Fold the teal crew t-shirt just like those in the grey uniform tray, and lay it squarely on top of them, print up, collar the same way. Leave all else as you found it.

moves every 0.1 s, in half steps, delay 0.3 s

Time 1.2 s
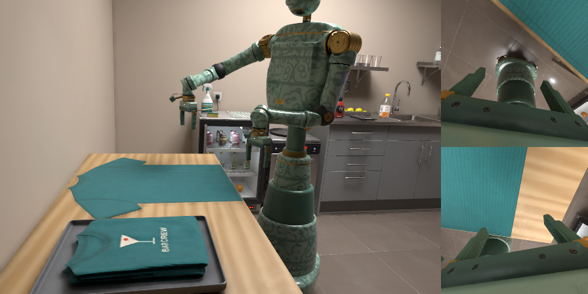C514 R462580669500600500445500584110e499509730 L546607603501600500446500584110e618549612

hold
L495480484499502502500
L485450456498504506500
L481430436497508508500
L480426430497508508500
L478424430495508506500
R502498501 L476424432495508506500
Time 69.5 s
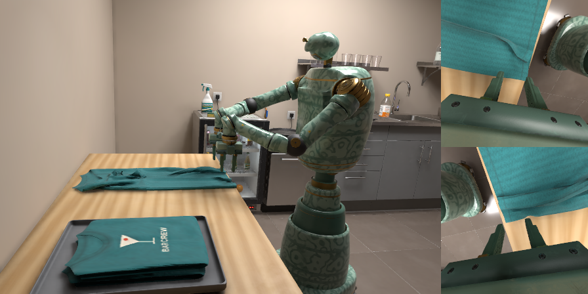C514 R505616648500600500402500483041e544554708 L515616598500600500598500518042e580576572

hold
hold
R501512498 L501512498
R501526496500498500500 L504528495500498500500
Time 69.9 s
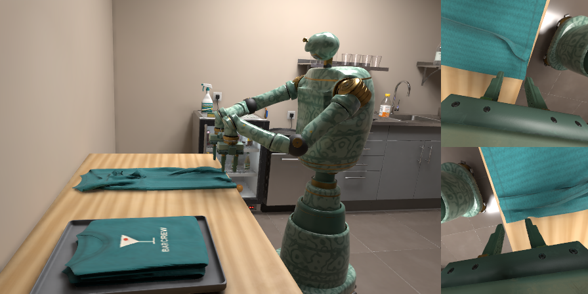C514 R505616647501600500402501482041e544554709 L515616598500600500598500519042e582576573

R501538496 L503542492
R501540496499498502500 L503544492500498500500
R501538496500498503500 L503540492
R501532496 L505536494
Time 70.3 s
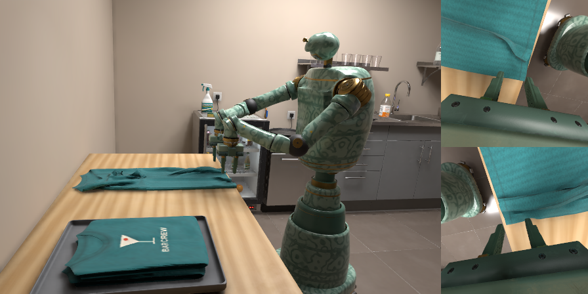C514 R505619647501600500402501481041e544555707 L515619598500600500598500519042e582576573

R500528497500498500500 L502530497
R500524500 L501524498
R502518501 L500518500
R502514501 L502514501
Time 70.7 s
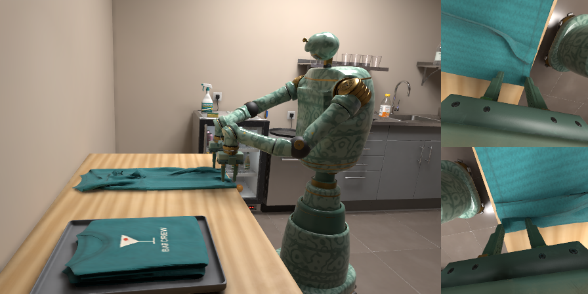C514 R505627646500600500402500480041e546559705 L516627596500600500598500520042e584578572

R503512500 L502512501
R501510498 L502508501
L500506500500498500500
R502508501 L500506500
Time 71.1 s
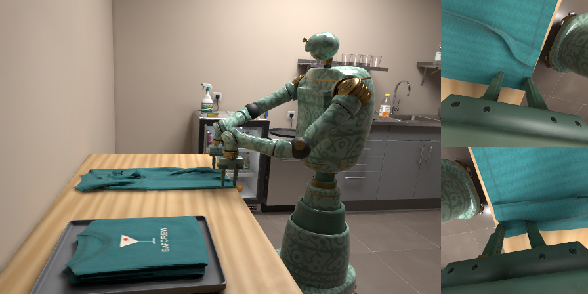C514 R505631646500600500402500479041e547561703 L516632596500600500598500520042e584578572

hold
hold
R500508500
R500508500500500500495 L498504499500500500494
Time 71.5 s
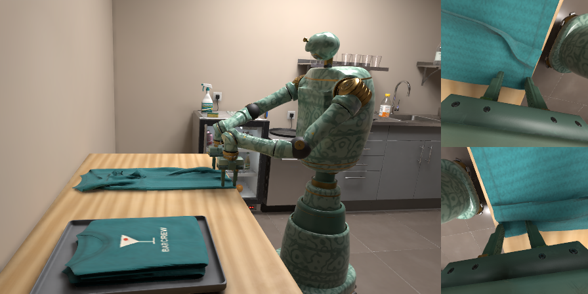C514 R505632646500600500402500479041e547561703 L516633596500600500598500521042e584578572

R498508499
R497508500500500500493 L497506500500500500495
hold
R497508500500502500495 L497504498500500500494
hold
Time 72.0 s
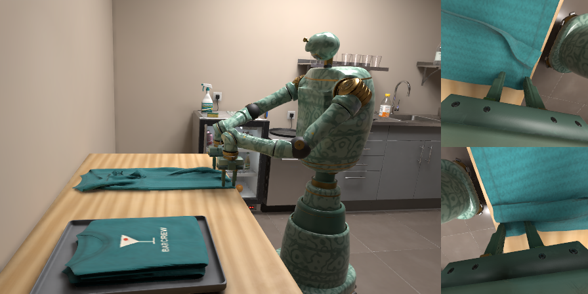C514 R505632646500600500402500479031e547561703 L516633596500600500598500520032e584578572

R496506502500500500494 L497506498500500500495
R496506502 L496506499
R496508502502500501495 L496504499500500500494
R494508501 L497504498
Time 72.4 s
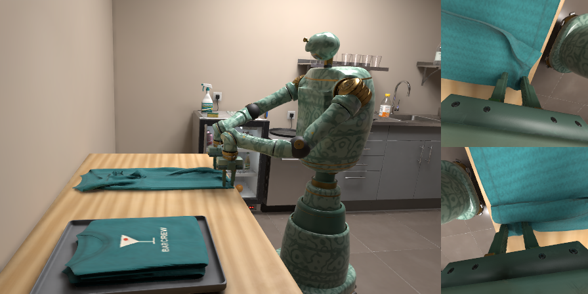C514 R504632646500600499402500480022e547561702 L515633596500600500598500520022e584578573

L497504498
hold
hold
R497506500501500498491 L498504499500498500492
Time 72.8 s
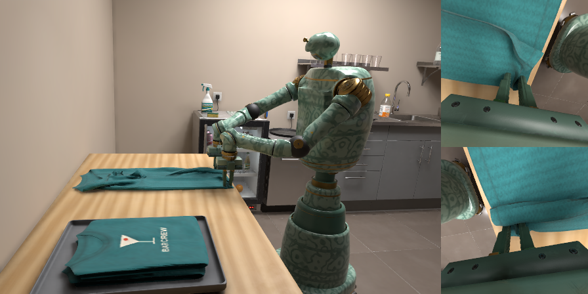C514 R504632646500600500402499479017e547561702 L515633596500600500598500520017e583577573

R497506500501500498491 L498504499500498500492
R499506502500500500495 L498504499500500500495
R499506502
hold
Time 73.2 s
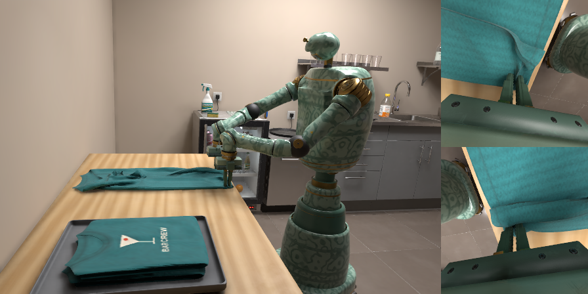C514 R503632646500600500402500479007e547561701 L514633596500600500598500521007e583577573

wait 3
R502500501 L500498500
R502492501 L502492501
R502486501 L502486501
R504478501 L504480501
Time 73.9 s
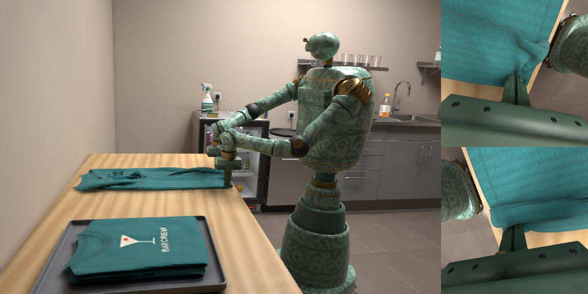C514 R503632646500600500402500479002e547561701 L514633596500600500598500520003e583577573

R504474501 L506474499
R504472501 L506472499
R504472501 L504472501500500500500
R506474502 L504474501
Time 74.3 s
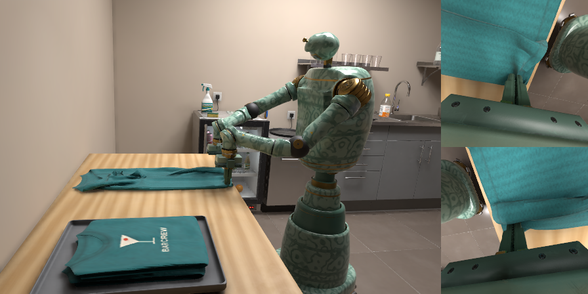C514 R504628646500600500402500479002e547560703 L515629596500600500598500520003e583577573

R504484501 L504484501
R503492500
hold
hold
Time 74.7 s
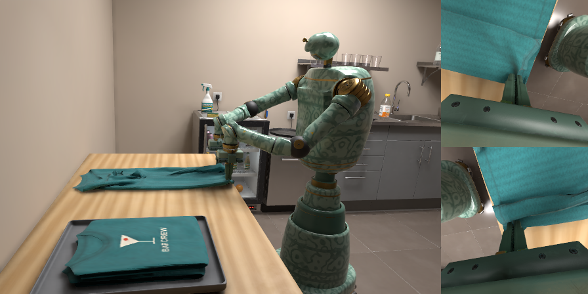C514 R505623646500600500402500479002e545558705 L515624596500600500598500520003e583577572

L502498501
hold
hold
hold
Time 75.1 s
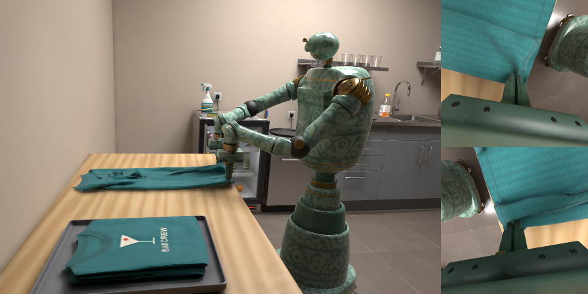C514 R505623646500600500402500479002e545558705 L515624596500600500598500520003e583577572

R498514499 L499512502
R494526498 L496524502
R494532498 L496530499
R496530499 L494528498
R500526500 L498526499
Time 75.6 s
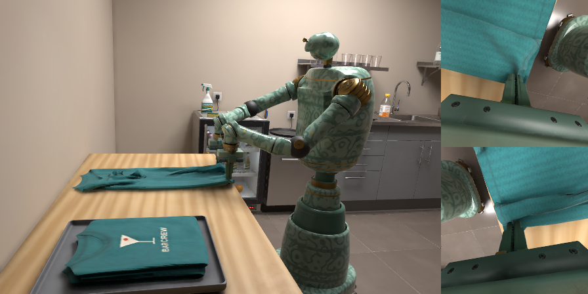C514 R504624646500600500402500479002e546558705 L515625596500600500598500520003e583577572

R499522502 L500522500
R500514500 L500514500
R502506501500500500514 L500506500500500500514
L503502500
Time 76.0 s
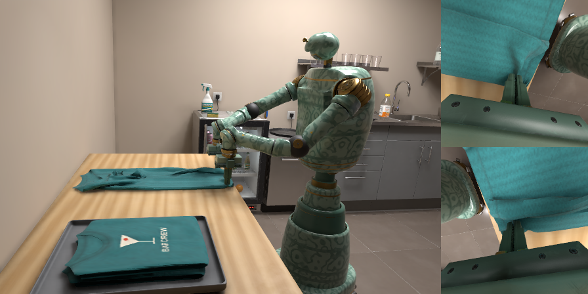C514 R503630646500600500402500479002e547560702 L514631596500600500598500520003e583577573

R504504501500500500512 L504502501500500500520
L506502499
R507504500500500500509 L506502499500500500510
R509504502 L507502500
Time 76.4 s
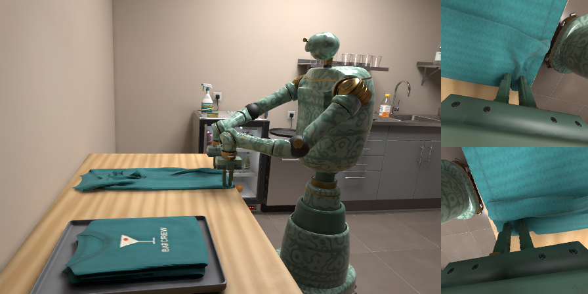C514 R503632646500600500402500479016e547561701 L514632596500600500598500520016e583577573

R508504503501500498509 L507502500500500500508
R506504502 L507502500
R506504502 L506502499
R509504502 L507502500
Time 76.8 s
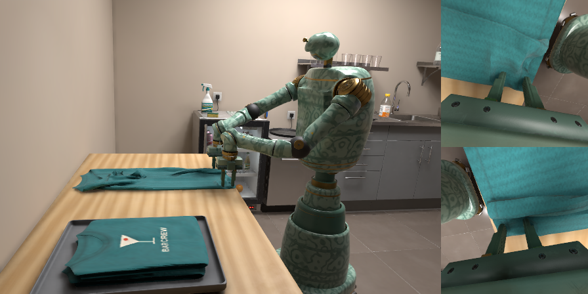C514 R504632646500600499402500479033e547561702 L515633596500600500598500520034e584578573

R512504504 L509502502
R516504505 L512502501
R519504504 L514502501
R524504505 L518502503
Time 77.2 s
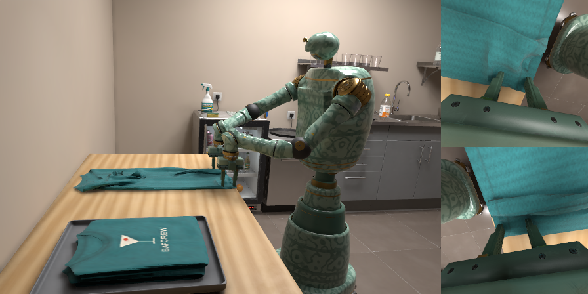C514 R505632646500600500402500479042e547561703 L516633596499600500598501520042e585579572

R525504507 L518502503
R525504507 L519502502
R526504505 L519502502
R524504505 L516500502
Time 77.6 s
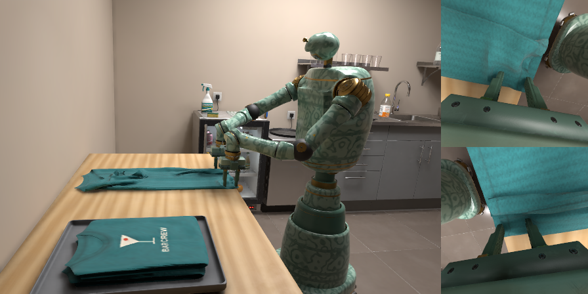C514 R508632646500600500402500479042e548562705 L519632597499600500598501520042e587580571

R519502504500500500497 L513500502
R513502502500500500509 L510502503
R509502502
hold
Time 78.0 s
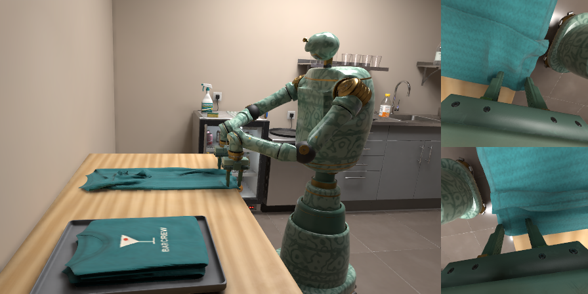C514 R512632647500600500402500479043e549563709 L522633597499600500598501520042e589582570

R503502502
R503502502501500498500 L502500501
hold
hold
hold
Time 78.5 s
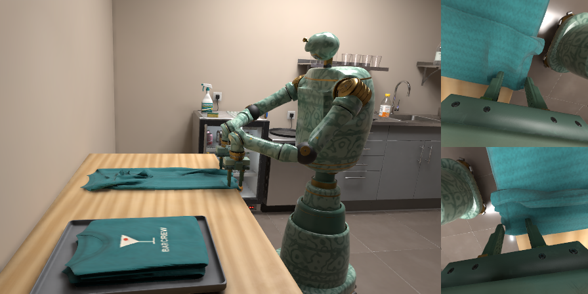C514 R514632648499600499402499479042e549563710 L523633597499600500598501520042e590583570

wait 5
R503498500501504498500 L503496500501502498500
R503494500502506497504 L504492498501504498504
R507486500501504498500 L508486499499504502500
R513482502500500503511 L513482502499502504508
R522482504498500509500 L522484504498500509500
R526488505498500513506 L526490505498500513506
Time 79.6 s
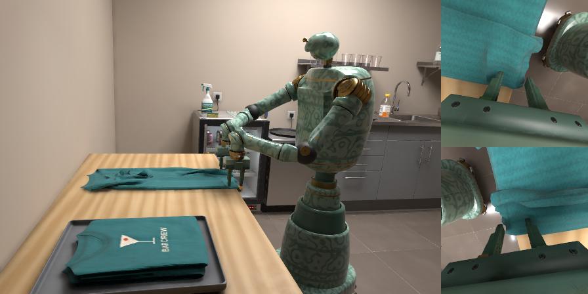C514 R514631647500600500402500482043e549563710 L523632597500600500598500519046e590583570

R526496505496500519500 L526496505496500519500
R522504504496500525500 L523502503495500524500
R516508502494500531500 L518508503494500531500
R512510501493500535500 L510512503493500535500
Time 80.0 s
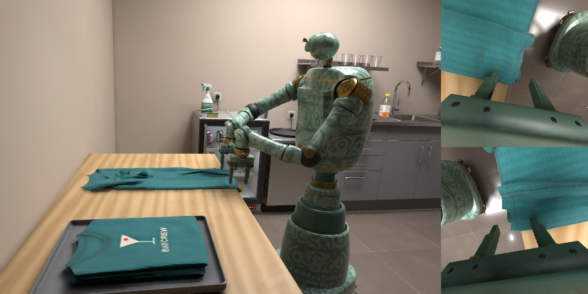C514 R519628648493600499402493482060e550563716 L528629598492600499598508518060e597587567

R507510500492500537500 L504512501494500538500
R502512501494500538500 L500512500494500538503
R498512499494498538500 L498510499494500538500
R496512499493498540500e522520511 L497510500494500538500
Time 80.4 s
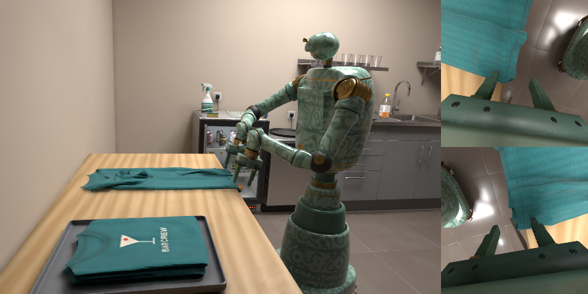C514 R521630649473596496405473483060e553566721 L531630599473596495595527518060e605590563

R496510499493500540500e521520509 L496510499493500540500
R496510499494500538500 L494510498493500540497
R494508498494500538500 L493508500494500538500
R491506498494500538496 L491506498492500537496
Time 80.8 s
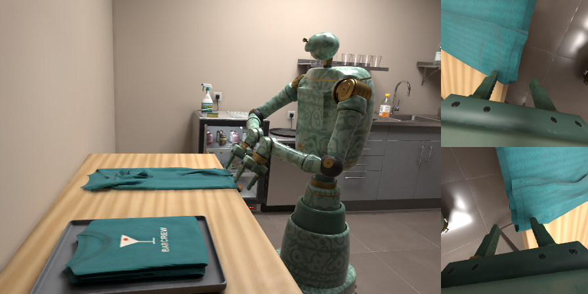C514 R521632649448585491416448484060e558571724 L530633599448585490584553516063e614592557

R491504498492500537500 L491504498492500537500
R491504498493498535496 L491504498493500535496
R491502498494498531500 L494502498494502531500
R494504498495500526500 L494502498495502526500
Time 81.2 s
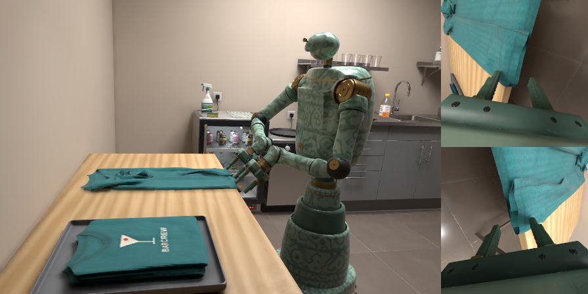C514 R519634649427568488433426488056e562576725 L529635598427567486566574513056e620592555

R496504499497500520500 L494502498497500520500
R498504499498500516500 L497504500496500515500
R497502500 L497502500498500509500
R500500500499500502497 L500500500500500503497
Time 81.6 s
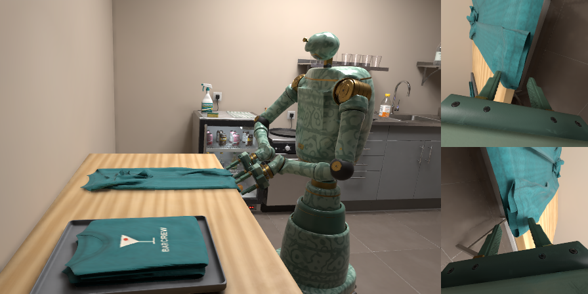C514 R518635648414549485451413491052e566580724 L527636598414549484548587509052e623593555

R500498500500500500500 L500498500500500500497
L501498498500500500497
L500498500500500500497
hold
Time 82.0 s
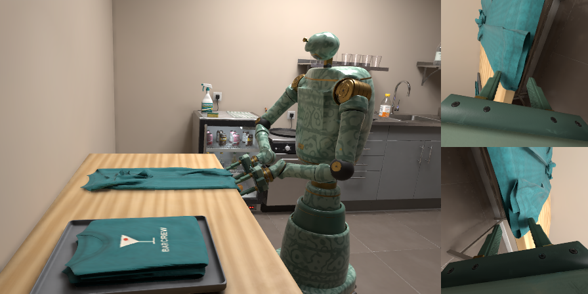C514 R517636648411543484458410492049e568581722 L527636598411543484542590508052e624594556

L500500500500500500497
hold
hold
hold
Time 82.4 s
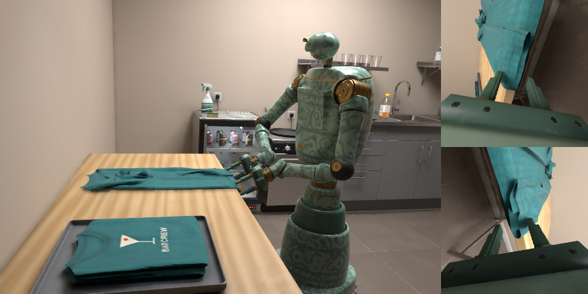C514 R517636648411543484458410492049e568581722 L527636598411543484542590508049e624594556

R499500502496500515500 L500500497496500515500
R497502500493500530503e512514484 L498500496494498528503
R498502499492500537500 L500502500492500534500
R498500499494500538500 L499500502492500537500
R498500499493500535500 L497500500492500537500
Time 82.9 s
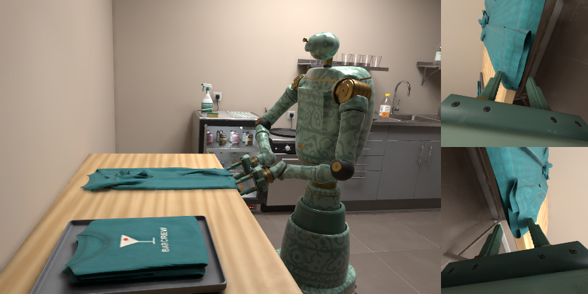C514 R517636648409537484464407493049e568582722 L526636597409537483536593507050e624594556

R498500499493498532500 L497500500495500534500
R501500498497498520500 L499500502497502520500
hold
R500498500
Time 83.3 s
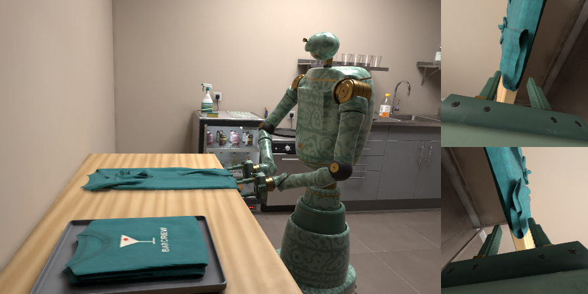C514 R516636648402511482489401499052e573586717 L526637597402511481511599501052e624596562

hold
hold
hold
R499496502500500500494 L498494499500500500494
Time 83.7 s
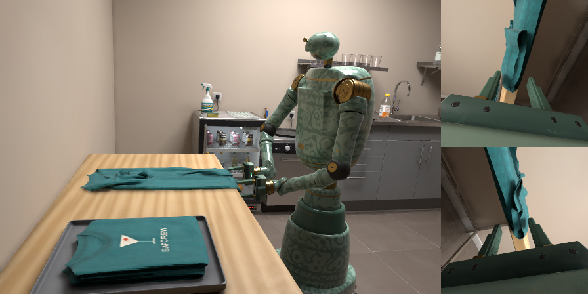C514 R516636648402505482495400499052e574588714 L526637597402505482505600501052e623596564

R497492500500502500487 L497490498500500500487
R497490500 L497490498
R500492500500500500493 L498492499500500500493
R502492501 L500494500
R500494500500500500491 L500494500500500500493
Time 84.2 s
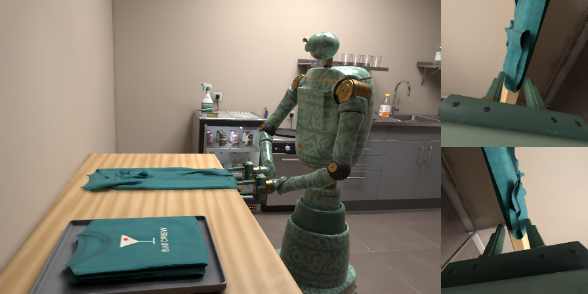C514 R516635648402505482495400499039e574588715 L525636597402505482505600501039e623596563

R500494500500500500493 L500492500
R500494500500500500494 L500492500500500500492
R500492500 L500494500
R500492500500500500490 L500494500500500500494
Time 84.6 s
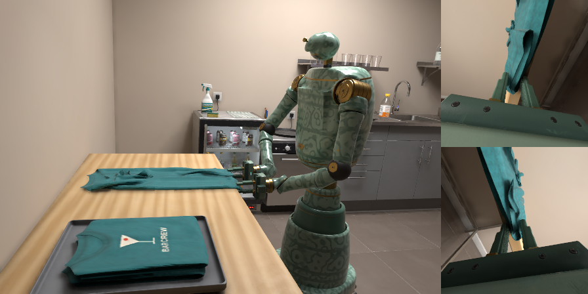C514 R516634648402505482495400499024e574587715 L525634597402505482505600501025e624596562

R501494498 L500494500
R500494500 L502494501
hold
hold
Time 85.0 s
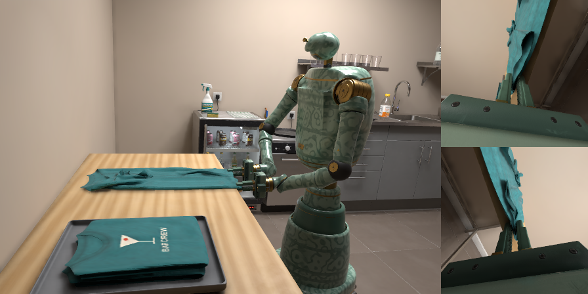C514 R516632648402505482495400499011e573587716 L525633597402506482506600501012e624596562

hold
R500500500500500500495 L500498500499500502494
R502498501500500500495 L500498500499500502494
R503498500500500500495 L500498500
hold
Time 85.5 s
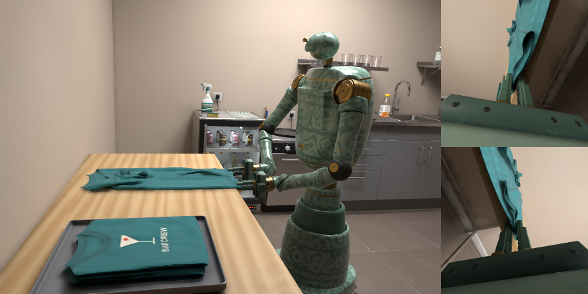C514 R516632648402505482495400499011e573587717 L525633597402506482506600501012e624596562

R500500500
L500498500500500500490
R500498500499500502490
hold
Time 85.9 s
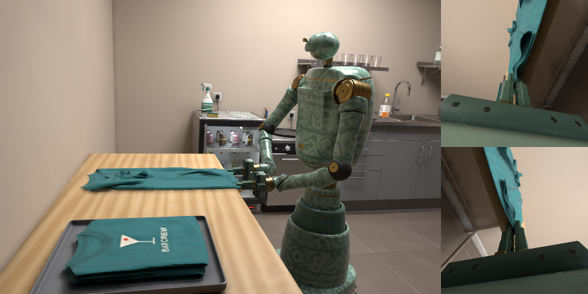C514 R516632648402505482495400499004e573587717 L525632597402505482505600500006e624596562

R500500500500500500500
R500500500
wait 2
Le484494491
Le463486479
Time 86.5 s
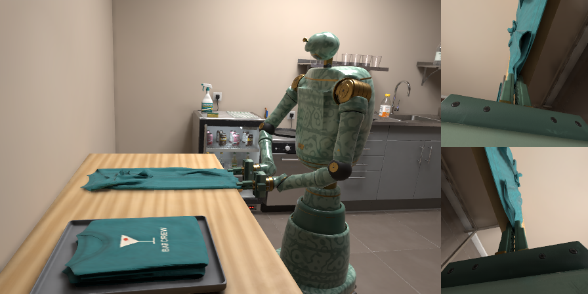C514 R516632648402505482495400499004e573587716 L525632597402505482505600500005e624596562

L500500500501500498500e448478473
Le444476475
Le442474481
Le442472487
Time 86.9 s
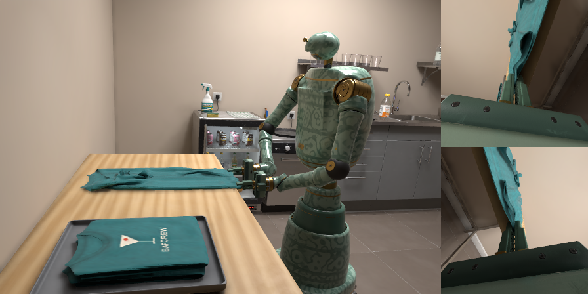C514 R516632648402505482495400499004e573587716 L525632597402505482505600500005e621594560

L500500500e442472494
Le441472498
L502500501e443470502
Le445470506
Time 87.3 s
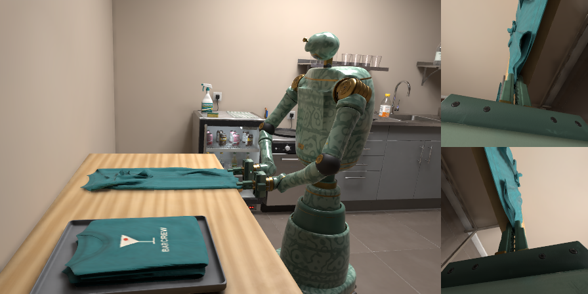C514 R516632648402505482495400499004e573587717 L525632597402505482505600501005e609589555

Re480488493 L500500500e461478508
Re460478483 Le481490506
Re454470475
Re455470471
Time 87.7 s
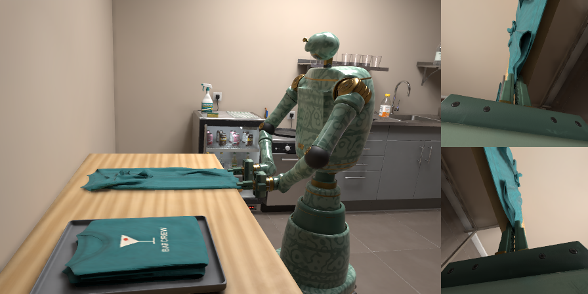C514 R516632648402505482495400499004e573587716 L525632597402505482505600500005e597582555

Re457468467
Re461468463
Re466468459
R502496501500502497500e470470467 L502496501501500498500
